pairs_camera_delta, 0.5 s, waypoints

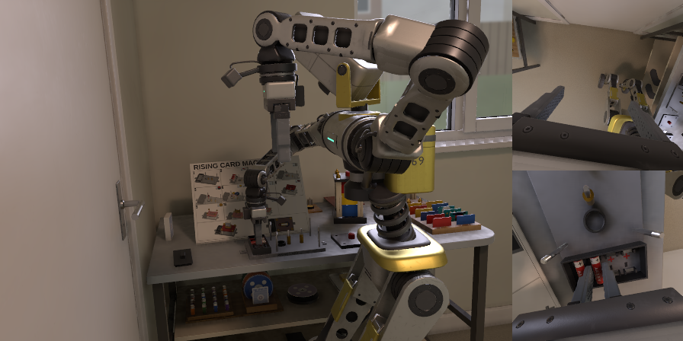R 7 231 1435, 5 98 19, 15 18 -97, 17. L 44 -37 780, 5 98 19, -4 -19 98, 110. Base. Camera 1293, -6 -98 -19

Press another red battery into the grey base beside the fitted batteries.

R: position x=-4 y=-116 z=-15 rotation rx=+0.3 ry=+23.4 rz=+2.9 | L: position x=+0 y=+0 z=+0 | base forward=+0 left=+0 turn_left=+0.0
